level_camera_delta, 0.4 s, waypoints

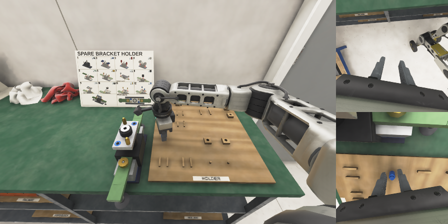R -21 422 352, 0 100 0, -26 0 97, 29. L -495 281 1, 0 100 -1, 95 0 -31, 36. Base. Head -20 40. Camera 1259, 0 65 76, 100 0 0

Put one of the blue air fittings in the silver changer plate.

R499500500500500500471 L500500500 B500500500
